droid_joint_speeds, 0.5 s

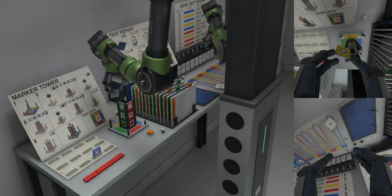R joints 45 -11 128 -29 -84 -114, 329 -517 263, 29 -11 -95, 34 94 0, 50, tips 0 -34 145, 12 33 146, -12 33 146. L joints -9 2 106 36 -106 102, 454 111 196, -1 10 -99, -16 -98 -10, 29, tips 0 24 145, 12 -27 147, -12 -17 145. Torso joints 845. Base. Camera -462 914 715, 61 -67 -43, -76 -65 -6

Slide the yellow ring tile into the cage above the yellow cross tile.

[0.00, 0.00, 0.00, 0.00, 0.00, 0.00, 0.61, 0.000, 0.000, 0.000, 0.000, 0.000, 0.000, 0.000, 0.000, 0.000, -0.03, 0.10, -0.21, 0.03, 0.18, 0.62, 0.89, 0.000, 0.003, 0.002, 0.000, 0.000, 0.000, 0.000, -0.002, 0.000, 0.000, 0.000, 0.000, 0.000]
